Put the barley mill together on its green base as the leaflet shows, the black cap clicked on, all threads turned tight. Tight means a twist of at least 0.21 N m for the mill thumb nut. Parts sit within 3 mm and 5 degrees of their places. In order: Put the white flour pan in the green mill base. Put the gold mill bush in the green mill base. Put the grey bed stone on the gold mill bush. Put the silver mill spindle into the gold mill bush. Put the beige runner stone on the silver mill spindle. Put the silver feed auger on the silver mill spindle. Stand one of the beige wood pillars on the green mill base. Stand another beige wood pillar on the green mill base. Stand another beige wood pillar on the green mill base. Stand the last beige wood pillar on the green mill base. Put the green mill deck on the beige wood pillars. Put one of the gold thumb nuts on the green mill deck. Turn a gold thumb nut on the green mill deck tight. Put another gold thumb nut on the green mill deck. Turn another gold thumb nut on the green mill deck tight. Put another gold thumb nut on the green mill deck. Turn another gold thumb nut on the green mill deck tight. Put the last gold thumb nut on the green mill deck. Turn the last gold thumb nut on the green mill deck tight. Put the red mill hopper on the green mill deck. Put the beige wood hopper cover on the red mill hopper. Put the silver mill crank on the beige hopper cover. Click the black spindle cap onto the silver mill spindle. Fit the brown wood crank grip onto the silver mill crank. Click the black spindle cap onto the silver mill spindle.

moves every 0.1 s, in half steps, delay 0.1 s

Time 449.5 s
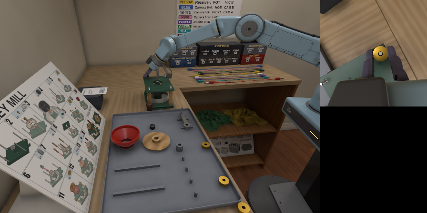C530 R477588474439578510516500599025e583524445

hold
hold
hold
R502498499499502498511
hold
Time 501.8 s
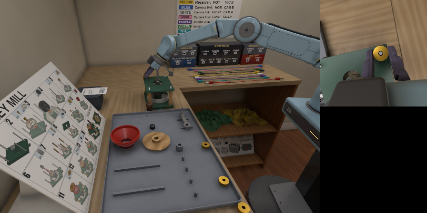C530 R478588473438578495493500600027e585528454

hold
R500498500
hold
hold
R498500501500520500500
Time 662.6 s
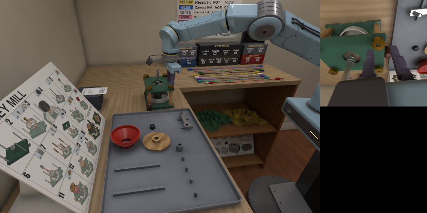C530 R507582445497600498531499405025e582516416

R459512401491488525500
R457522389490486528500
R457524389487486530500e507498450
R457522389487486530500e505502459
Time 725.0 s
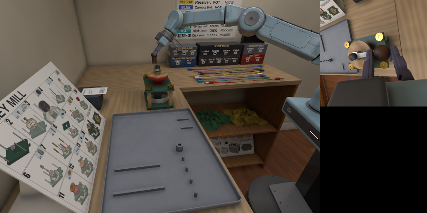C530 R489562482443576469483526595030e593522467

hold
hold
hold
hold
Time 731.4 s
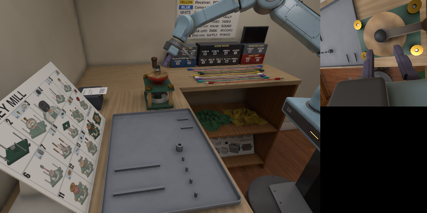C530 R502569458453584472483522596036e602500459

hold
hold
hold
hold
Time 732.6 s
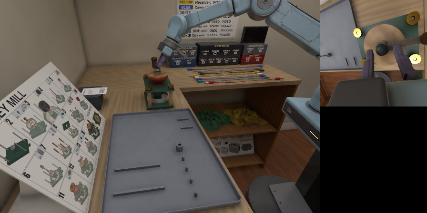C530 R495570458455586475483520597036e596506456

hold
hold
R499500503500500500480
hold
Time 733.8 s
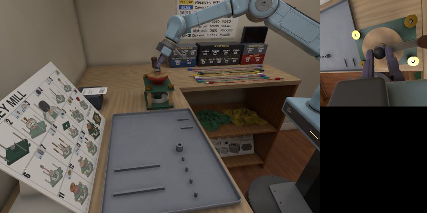C530 R494570459454586476483519597021e595508456

R501502497519500501500
R501502497519500501500
R499502498516500500500
R499504498512500500500
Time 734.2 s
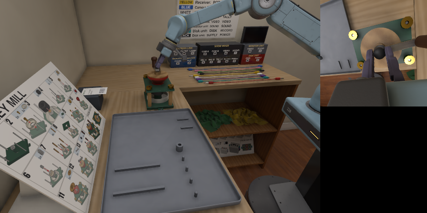C530 R494570458453587487483506598021e595504451

R499506498507500501500
R501508497
R499512498
R499514498
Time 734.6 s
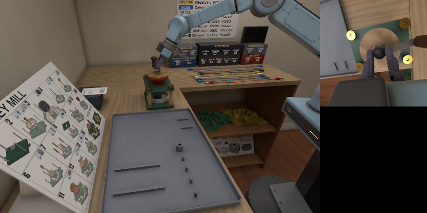C530 R494570458453588492483500599021e595503449

R500514500
R500516500
R500518500
R499518498
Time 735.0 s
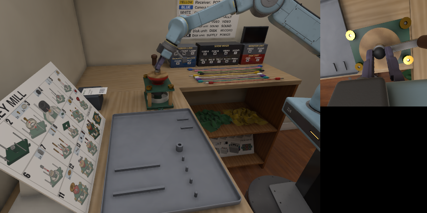C530 R494572458452587492483500599021e595503449

hold
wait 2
R500514500
R500510500
R500504500
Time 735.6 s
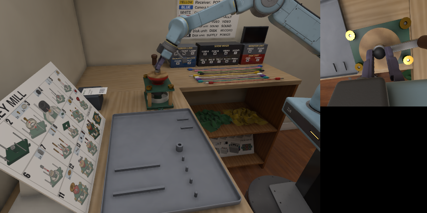C530 R494572458452587492483499599021e595503449

R499498498
R499492498
R499488498
hold
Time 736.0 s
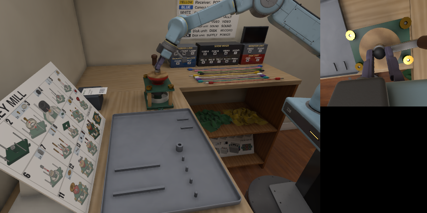C530 R494571458453588492483500599021e595503449

hold
hold
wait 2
R502492499
R503490501
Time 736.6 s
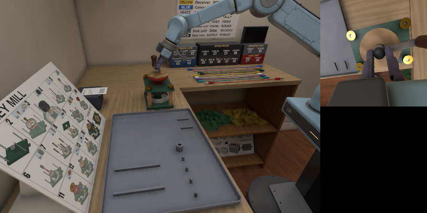C530 R493571458453588492483500599021e594503448

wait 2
R502490499
hold
R502494499
R503498498
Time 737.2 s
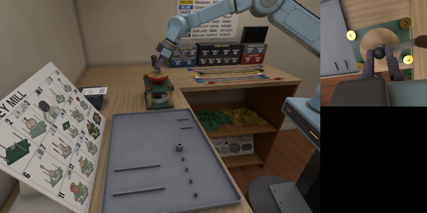C530 R493571458454588491483501599021e595503448

R503500498
R502504499500502500500
R501504497500510500500
R501502497500516500500
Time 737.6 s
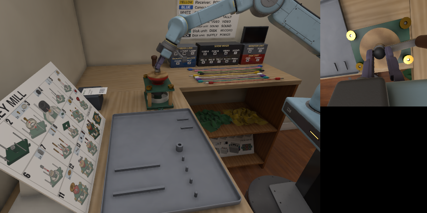C530 R494571458453588492484500599021e595503448

R501500497500512500500
hold
hold
R502504499
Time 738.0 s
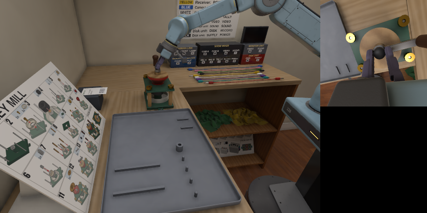C530 R493571457452588496492499600021e594502446

R502506499497498499500
R502510499497496499500
R502510499
R502510499499498498500
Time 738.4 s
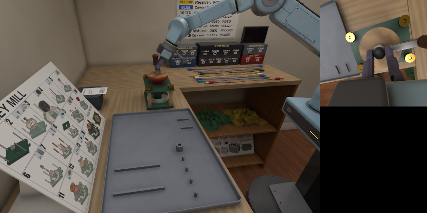C530 R494572458452588495490500600021e594502446

hold
hold
R499508498
R499504498
R500500500
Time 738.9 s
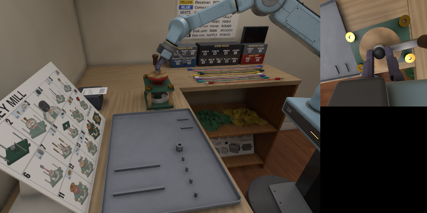C530 R494572458452588495489500599021e594502447

R502498499499500498514
hold
hold
hold
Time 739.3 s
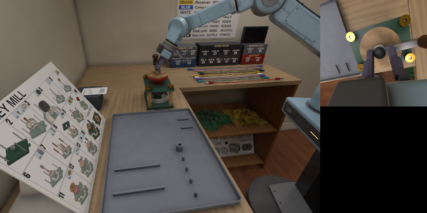C530 R494571457453588495490500599032e594502446

R500498500
R501492497
R506484494
R519476497
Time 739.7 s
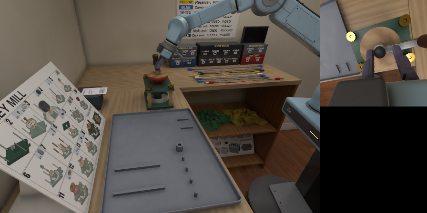C530 R494571457453588495490500599035e595502446

R532468500500500500537
R545462498502502495500e535456501
R552460492500502488500e535456492
R555460488500504484500e532458480
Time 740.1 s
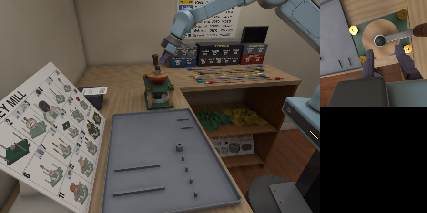C530 R500564457454589495490500599044e600494446

R553462484501504481500e528462476
R542472488501504486500
R527482492501502490500
R511492496
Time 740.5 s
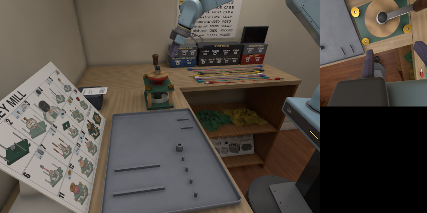C530 R511556454464593497493500600072e606486442

R503498498
hold
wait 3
R500502500
R498504501
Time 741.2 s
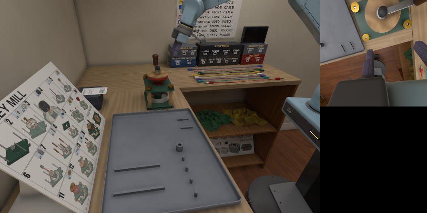C530 R513555453466594498493500600072e607485441

R498504501
hold
hold
hold
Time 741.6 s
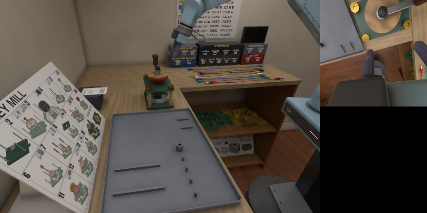C530 R513556454466594498493500600072e607485441

hold
hold
hold
hold
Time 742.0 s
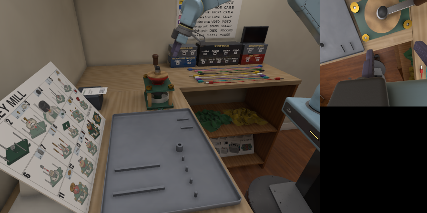C530 R513556454466594498493500600072e607485441

hold
hold
hold
hold
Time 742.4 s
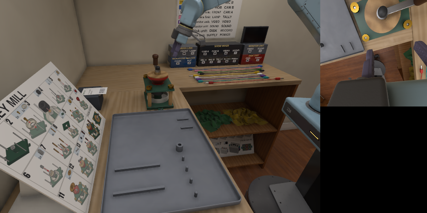C530 R513556454466594498493500600072e607485441

done
